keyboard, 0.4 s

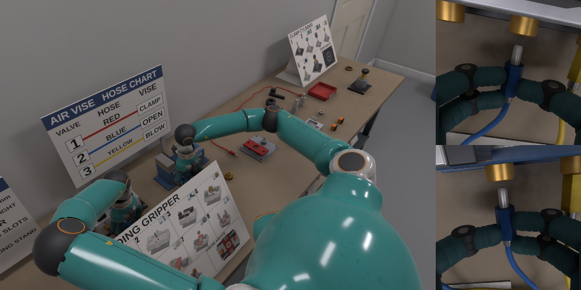R -115 843 722, -3 100 2, 71 1 70, 6, tips 0 -13 130, 12 11 130, -12 9 130. L -291 843 529, -6 100 4, 58 0 82, 6, tips 0 14 130, 12 -10 131, -12 -9 131. Base. Camera 884, 0 67 74, 100 1 0

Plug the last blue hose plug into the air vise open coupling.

R> a8 w7 x6 L> a9 r1 w9 x6
